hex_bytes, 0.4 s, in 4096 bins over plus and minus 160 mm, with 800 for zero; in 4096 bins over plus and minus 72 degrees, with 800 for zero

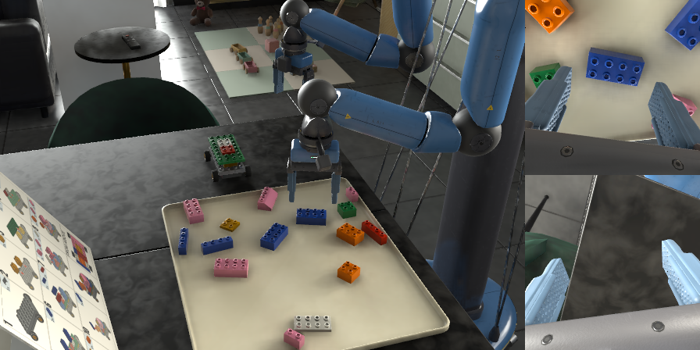R 76 702 1529, -1 100 0, 70 1 -71, 94. L 100 722 1063, 0 100 0, -100 0 8, 78. Base. Camera 1542, -1 53 85, 100 1 0

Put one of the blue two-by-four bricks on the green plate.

8008008008008008000008178108C380080080F2B1800800800
